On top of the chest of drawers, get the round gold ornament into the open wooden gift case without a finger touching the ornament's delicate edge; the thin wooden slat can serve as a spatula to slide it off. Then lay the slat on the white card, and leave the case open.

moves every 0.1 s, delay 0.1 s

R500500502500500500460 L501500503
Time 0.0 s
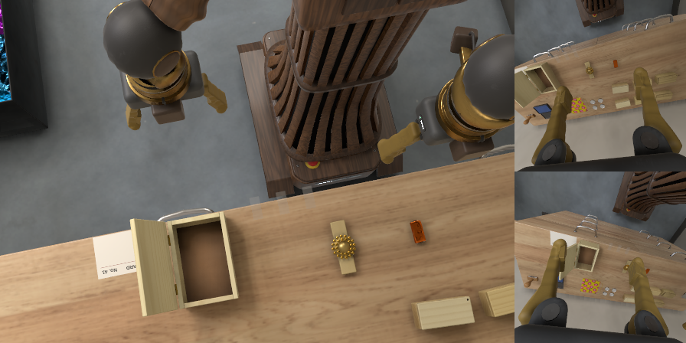C577 R476671309500600502598499520100e521582363 L557664297500600500598500520100e619615341

R502501500499500500460
R506505499498500500460 L499499502
R515512495495500499465
R525520490493500499500
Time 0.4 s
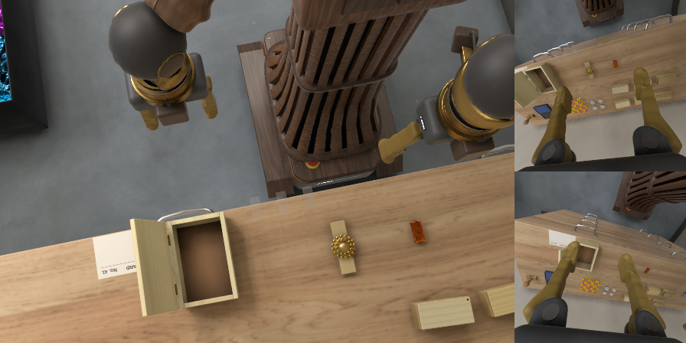C577 R477672309501600500598499520053e521582363 L557664297500600500598500520100e619615341

R535529485490500498500
R541535482488500498500e499505484
R545538481487500497500e494505482
R546538480486500497500
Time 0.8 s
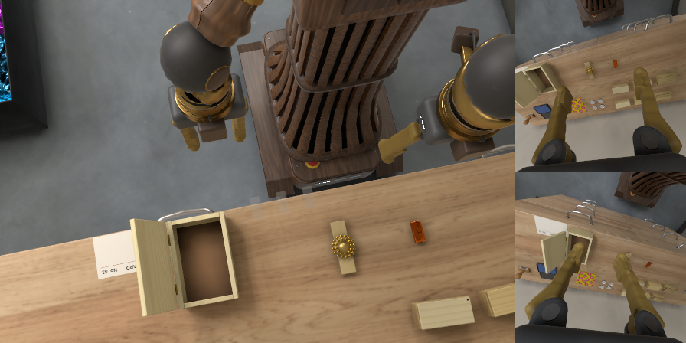C577 R490683303502599489598500520048e523582363 L557664297500600500598500520100e619615341

R547539480486500497500
R547540480486500497500
R546542481487500497500
R544544483487500497500
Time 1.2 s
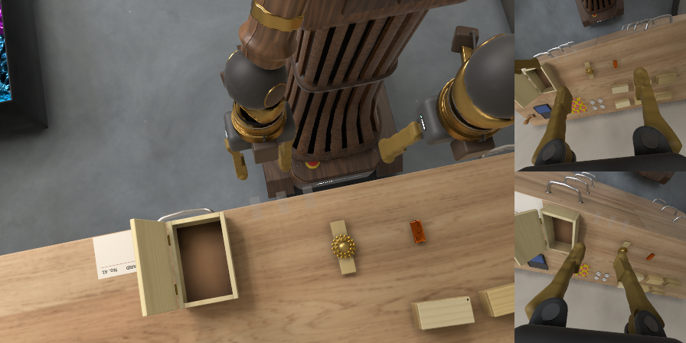C577 R506697295505596473598500520048e518582359 L557664297500600500598500520100e619615341

R543544483487500497500
R543542482487501496500
R542542480486501496500
R543543480486501496500
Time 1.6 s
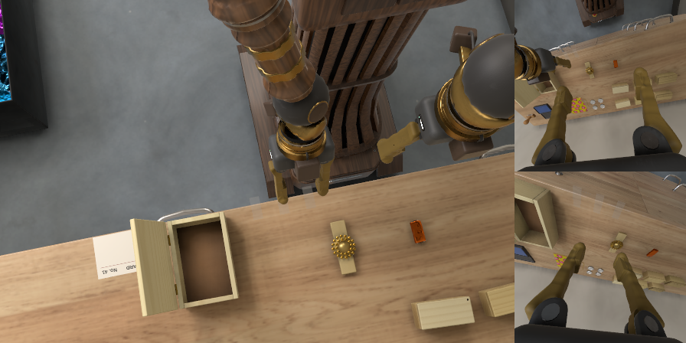C577 R522713288508591460598500521048e489592338 L556664297500600500598500520100e619615341

R540544483487500497500
R535543485489500497500
R526537489492500497500
R518527494494500498500
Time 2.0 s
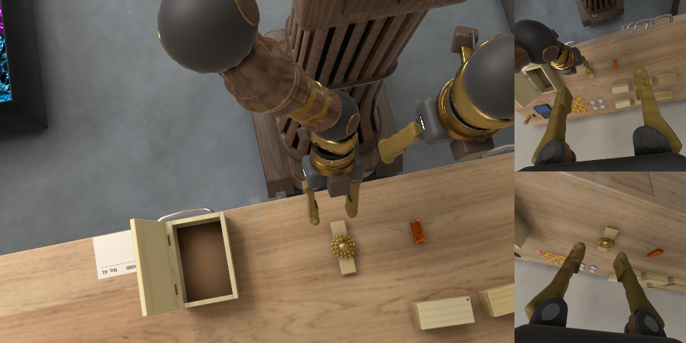C577 R536728282510584447598500520048e489614318 L557664297500600500598500520100e619615341

R510517498
R504508500
hold
hold
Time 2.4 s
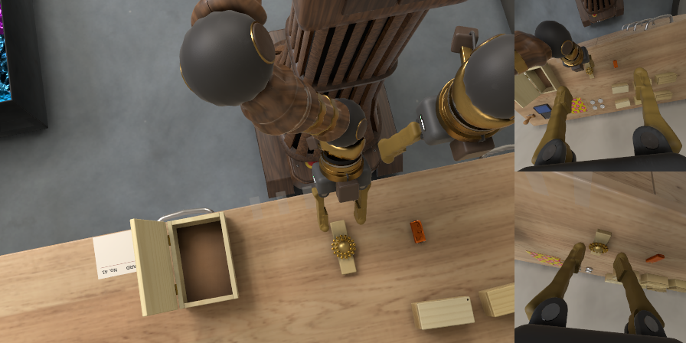C577 R539734280511582444598500520048e493623313 L557664297500600500598500520100e619615341

hold
hold
hold
R498500504
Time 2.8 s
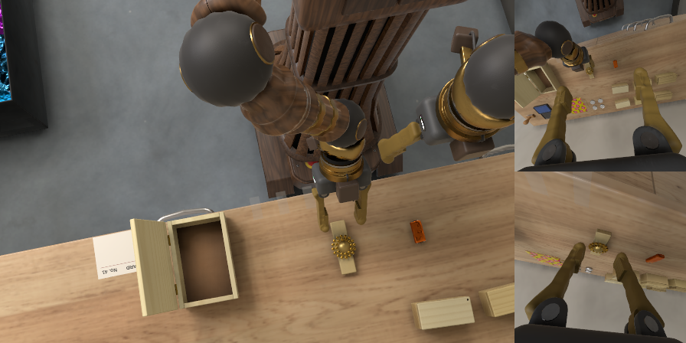C577 R539734280512582444598500520048e493623313 L557664297500600500598500520100e619615341

hold
hold
hold
hold
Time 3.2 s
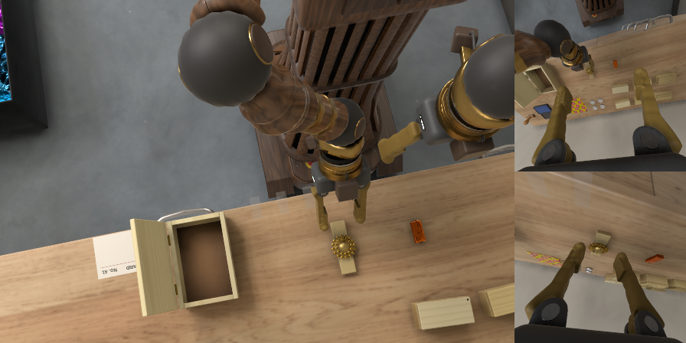C577 R539734281512582444598500520048e493623313 L557664297500600500598500520100e619615341

R500506500
R500512498
R500520497
R500523497
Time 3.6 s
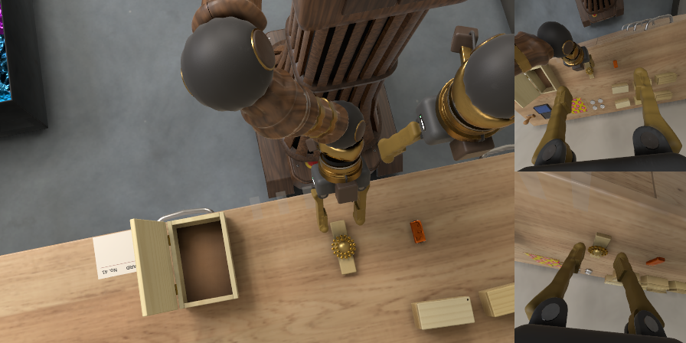C577 R539736280512582444598500520048e493625312 L557664297500600500598500520100e619615341

R500521499
R499515500
R499508501
R499503502
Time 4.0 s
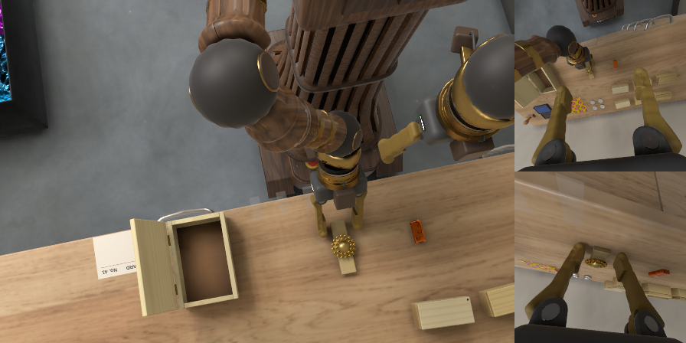C577 R539743279512582444598500520048e495632310 L557664297500600500598500520100e619615341

hold
R499502502500500500490
R499502502500500500490
R499502502500500500490
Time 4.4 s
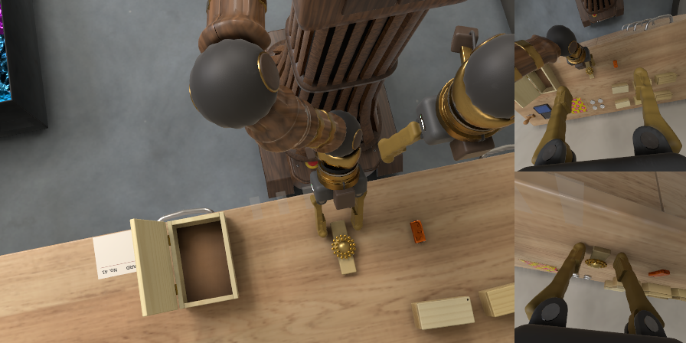C577 R539743279512582443598500520043e495632310 L557664297500600500598500520100e619615341

R500502502501500500461
hold
hold
hold
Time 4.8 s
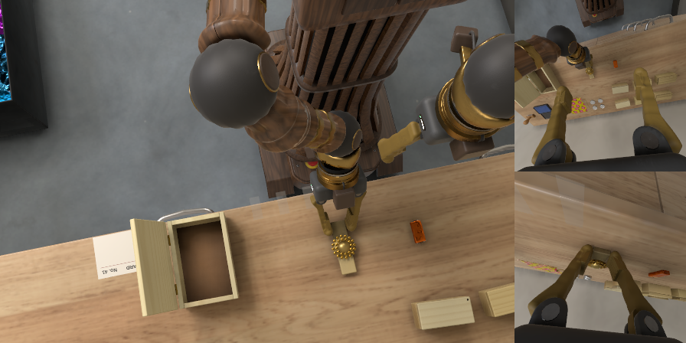C577 R539743279512582444598500520025e495632310 L557664297500600500598500520100e619615341

hold
hold
hold
R498497502500499500500
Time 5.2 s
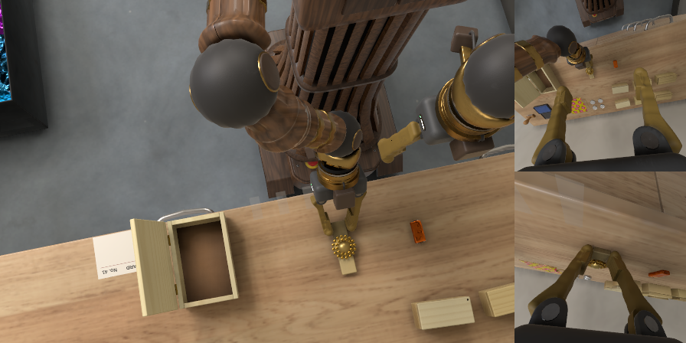C577 R539743279512582444598500520025e495632310 L557664297500600500598500520100e619615341

R496491501
R488482500500497500500
R478474500500495500500e477480509
R465472500500493500500e464478513
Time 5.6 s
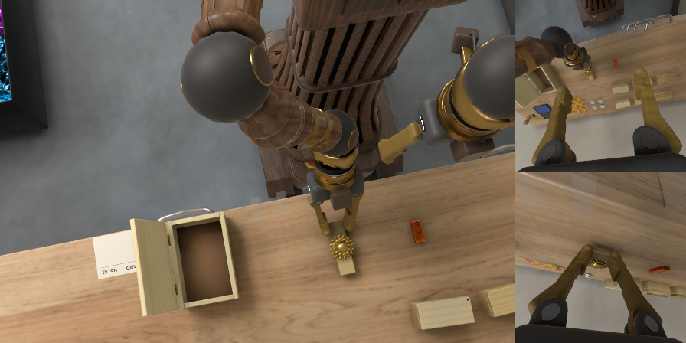C577 R537740278513582444597500523025e493629311 L557664297500600500598500520100e619615341

R454474498500493500500e455480516
R447479497500492500500e451485519
R443483497500492501500e452489521
R442486498500492501500e455492523
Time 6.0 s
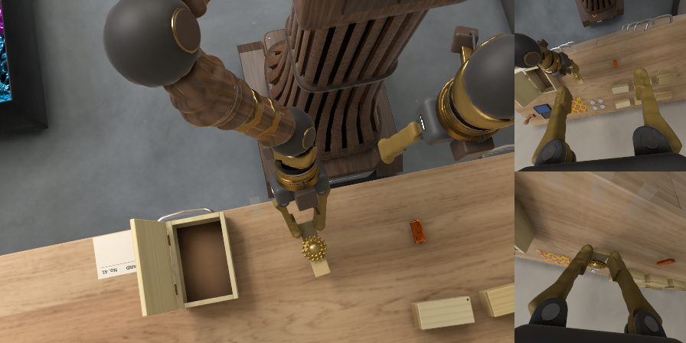C577 R521731277519582446595499532025e475621318 L557664297500600500598500520100e619615341

R441488497500493501500e460494524
R441489497500493501500e465496524
R440491497500494501500e469498524
R440493499500495501500e473501522
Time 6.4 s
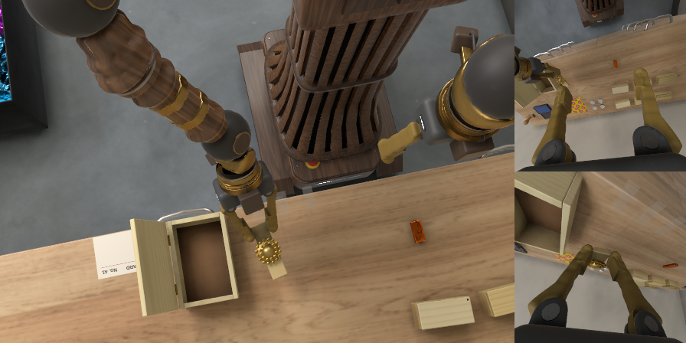C577 R501727275524582448591500541025e455617329 L557664297500600500598500520100e619615341

R440496500500496501500e478504518
R445499500501496501500
R452500500503497502500
R464501501504498503500
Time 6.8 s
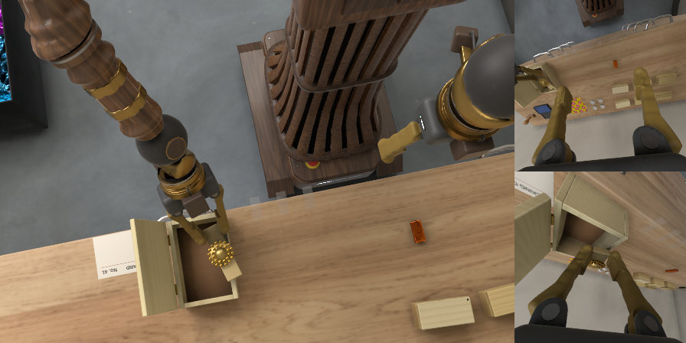C577 R481726274527582450589499546025e443617341 L556664297500600500598500520100e619615341

R476500501503499503500
R487499502
hold
hold
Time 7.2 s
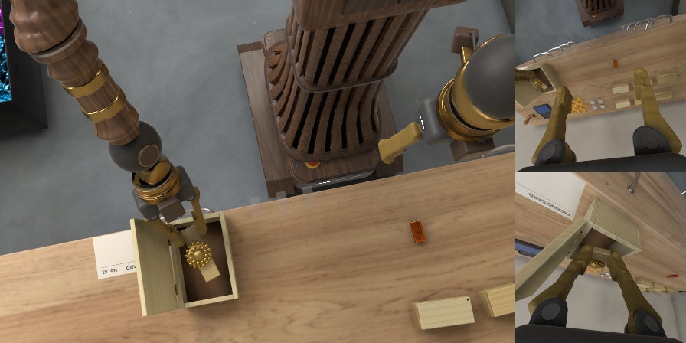C577 R474726274526585453588500548025e441616343 L557664297500600500598500520100e619615341

hold
hold
hold
hold
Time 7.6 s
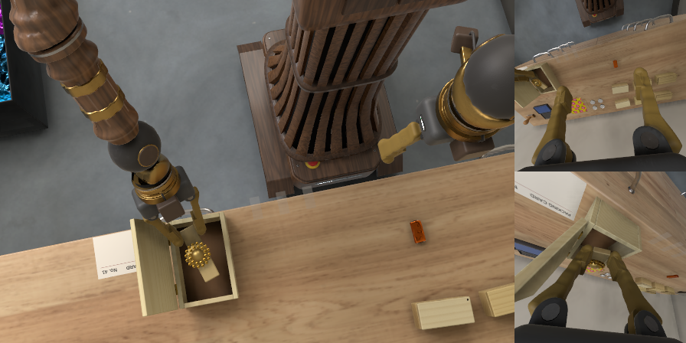C577 R474726274525585453588500548025e441616343 L557664297500600500598500520100e619615341

hold
R498498502
hold
hold
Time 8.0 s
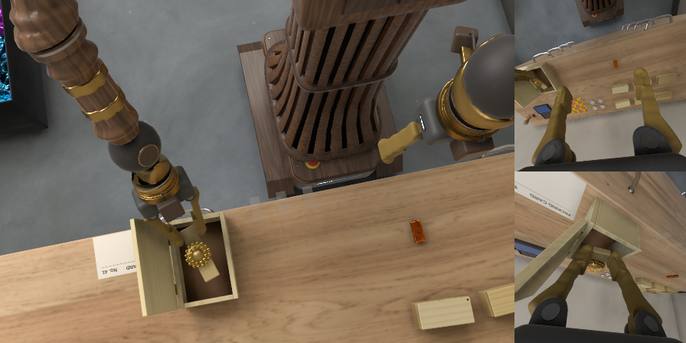C577 R474726274525585453588500548025e441616343 L557664297500600500598500520100e619615341

R498498502501500501500
R499499501503500502500
R499500501506500503500
R499502502508500504500
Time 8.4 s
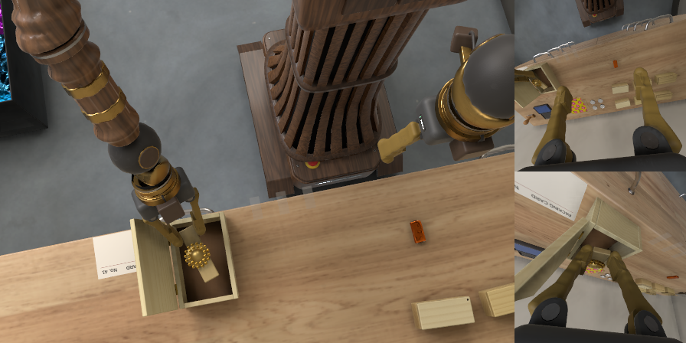C577 R474726274524586455588500548025e443615342 L556664297500600500598500520100e619615341

R499502502511500506500
R499503502513500507500
R499502501515500508500
R499502501515500509500
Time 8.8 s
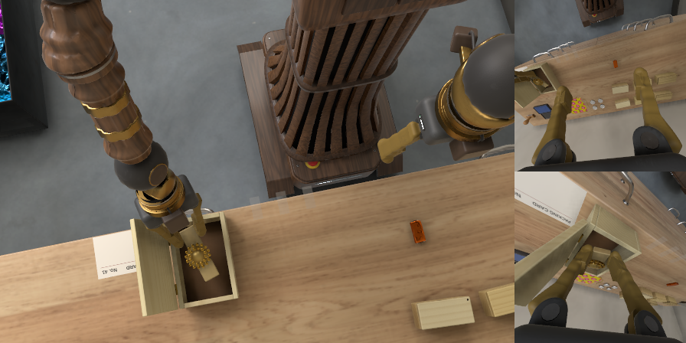C577 R473728274518593468588500548025e455610335 L557664297500600500598500520100e619615341

R499502502516500509500
R500502502515500509500
R500501502515500508500
R499501502514500508500
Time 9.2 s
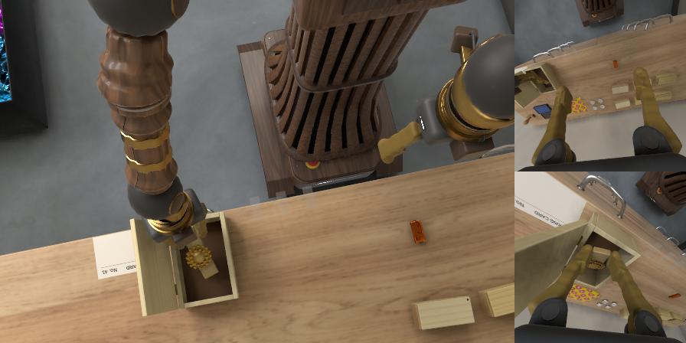C577 R473729274509598484588500548025e474609325 L557664297500600500598500520100e619615341

R498500502513500507500
R499500502510500506500
R499499502507500505500
R499499502505500503500
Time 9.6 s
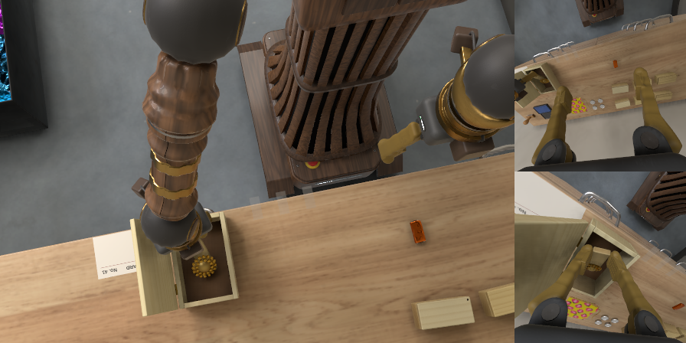C577 R473729274499600501588500548025e487611320 L557664297500600500598500520100e619615341

hold
hold
hold
hold
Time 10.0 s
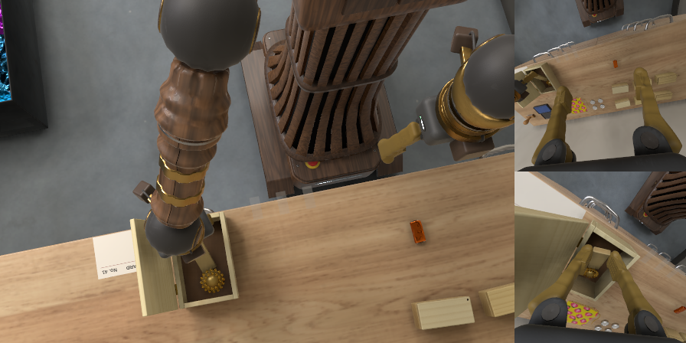C577 R473729274497600505588500548025e490613319 L557664297500600500598500520100e619615341

R498499506
R495499510
R493496513
R492491514499499500500
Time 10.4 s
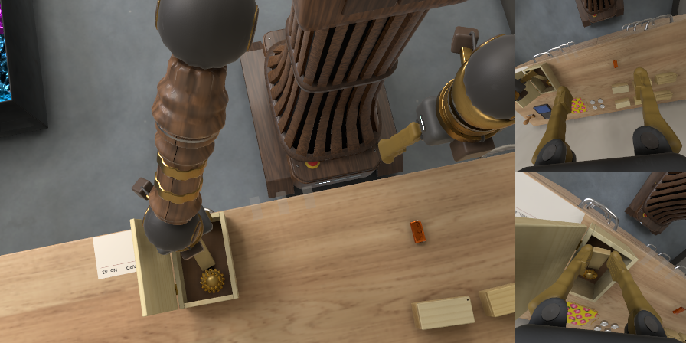C577 R473729276498600505588500548025e489612319 L557664297500600500598500520100e619615341

R488484519497496499500
R482478525495493497500
R476473532493489495500
R471471536491485494500e457478533
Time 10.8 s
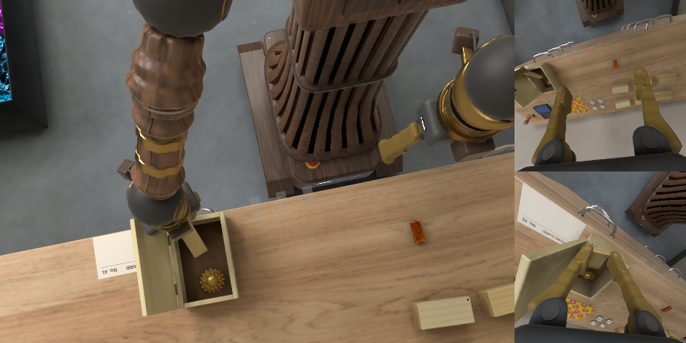C577 R468724282500600500585500553025e484606324 L557664297500600500598500520100e619615341

R469475535490483492500e449484538
R467482532490482491500
R465493526490482491500
R463504520490482490500
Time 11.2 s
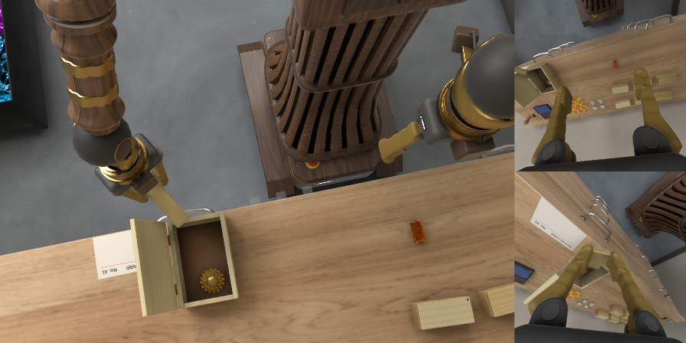C577 R459716292509599490574499567025e464597342 L557664297500600500598500520100e619615341

R463517511491483490500
R463526502491483489500
R467530489491484488500
R473529479491485487500
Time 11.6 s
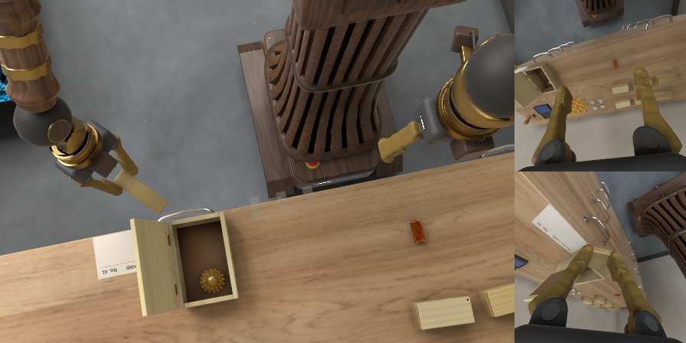C577 R445722296528594482555499583025e440608355 L557664297500600500598500520100e619615341

R481524473493487488500
R488519471494490490500
R491514471495491491500e495556472
R492513473496491493500
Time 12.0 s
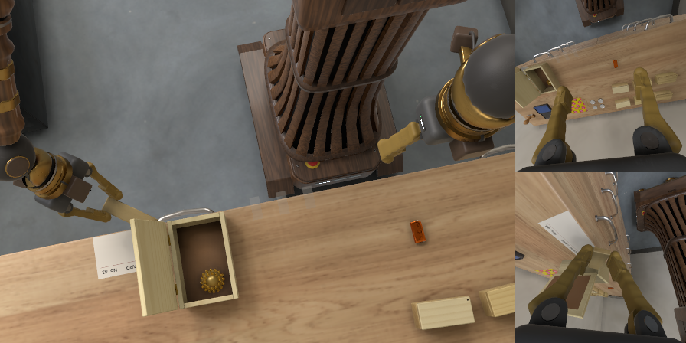C577 R438732285545588481541498591025e427630355 L557664297500600500598500520100e619615341

R493514476496491494500
R497516477497490495500
R501516480498490496500
R504516483498489497500
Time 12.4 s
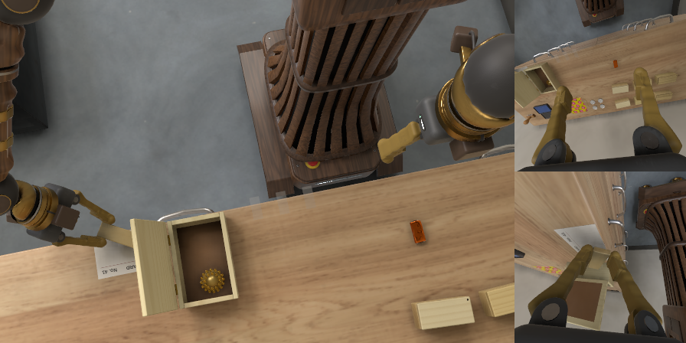C577 R435737275553583485529499596025e428645347 L556664297500600500598500520100e619615341

R505513489499491498500
R504508495499494499500
R503503500500497500500
hold
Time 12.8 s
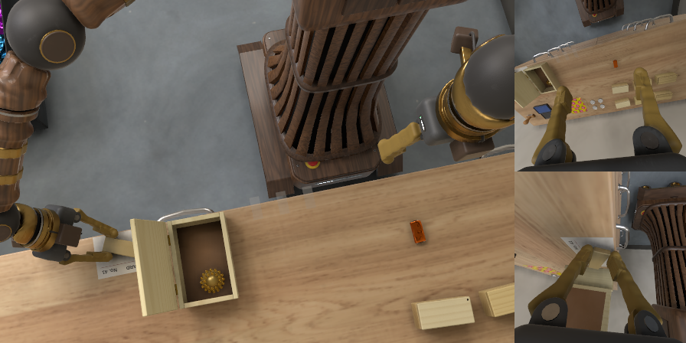C577 R436743270557582489519499598025e434655336 L557664297500600500598500520100e619615341

hold
hold
hold
hold
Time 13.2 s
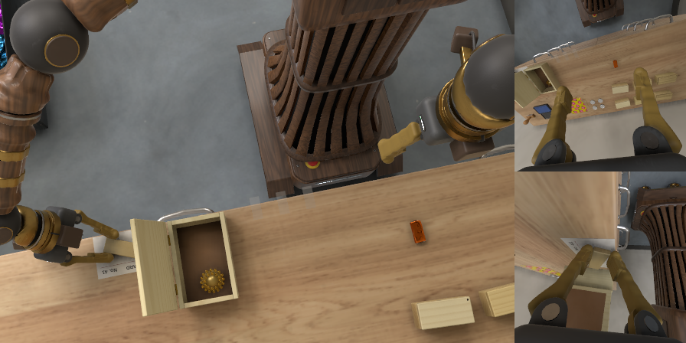C577 R436743270557582490519499598025e435656335 L557664297500600500598500520100e619615341

R501497503
hold
R502497504499500500500
hold
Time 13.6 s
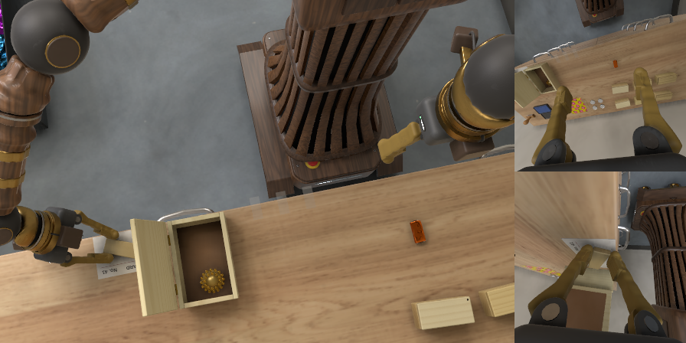C577 R436743270557582490519499598025e436656335 L557664297500600500598500520100e619615341

hold
R500497504
R500497504500500501510
R500497504500500501508
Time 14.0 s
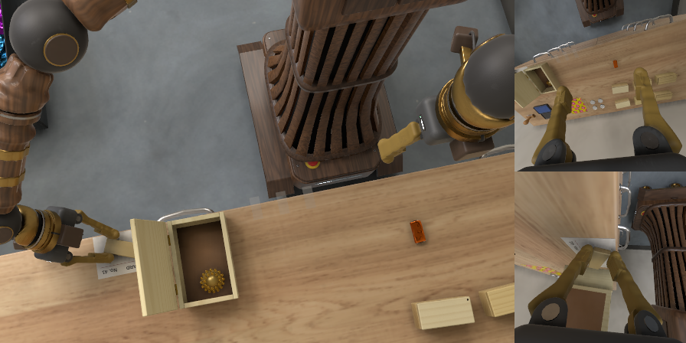C577 R437743270557582489518500598025e435656335 L557664297500600500598500520100e619615341

hold
R501497504
hold
R501493504
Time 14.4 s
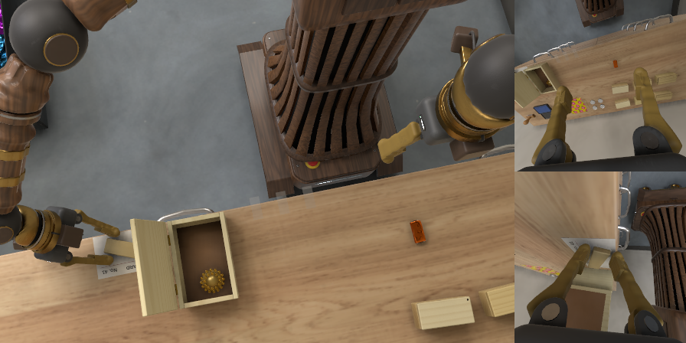C577 R437743270557582490518500598033e435656335 L557664297500600500598500520100e619615341

R500486504500500500537
R496474505
R492460506
R486451507
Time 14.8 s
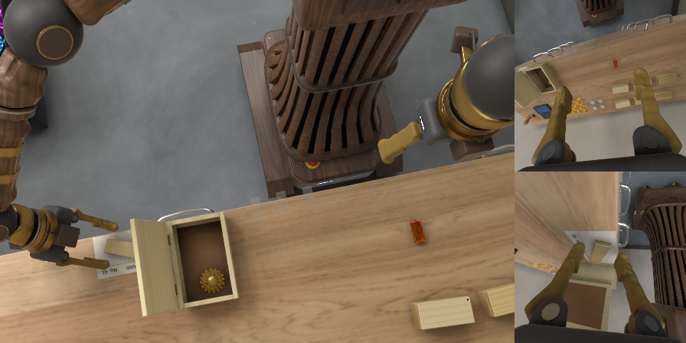C577 R436738270557582490518500598060e434653336 L557664297500600500598500520100e619615341

R482448508
R482455509
R486466508
R491479507
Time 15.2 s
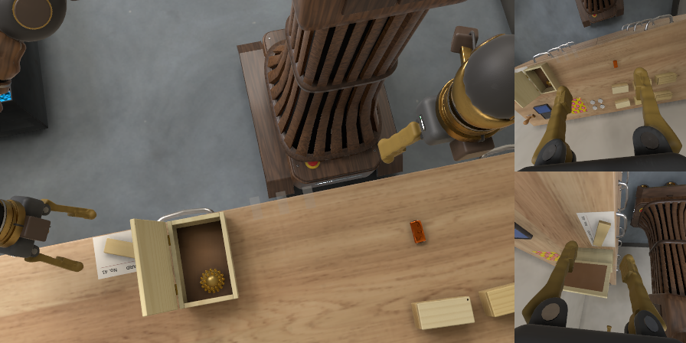C577 R430722271557582489518500598070e431646341 L557664297500600500598500520100e619615341

hold
hold
hold
hold
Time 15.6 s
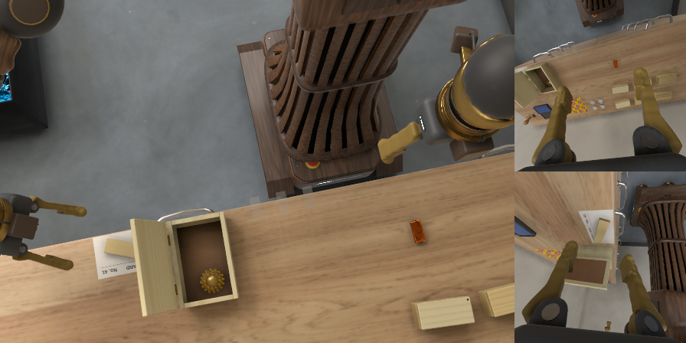C577 R428719272557582490518500598070e431645342 L557664297500600500598500520100e619615341

hold
hold
hold
hold
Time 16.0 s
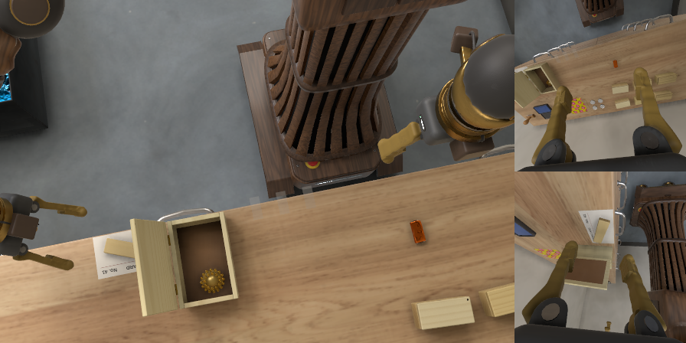C577 R428719272557582490518500598070e431645342 L557664297500600500598500520100e619615341

hold
hold
hold
hold
